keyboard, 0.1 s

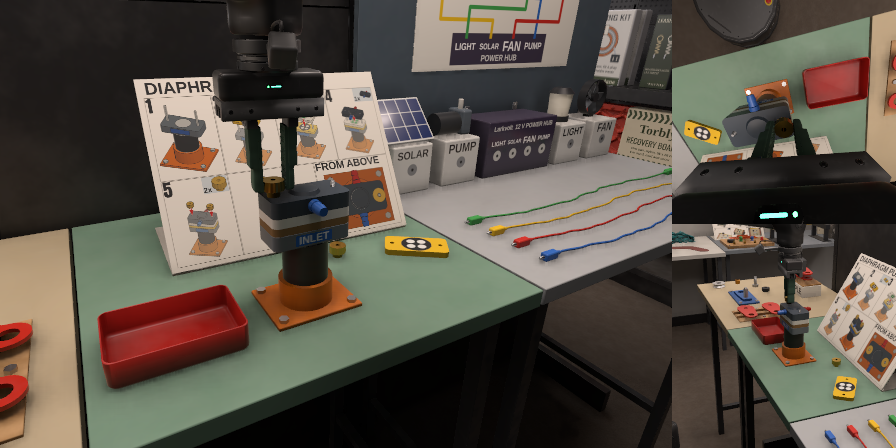R -72 162 504, 0 100 0, -93 0 -37, 25. Camera 340, 0 40 92, 100 -1 0

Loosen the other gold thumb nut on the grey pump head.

> z11
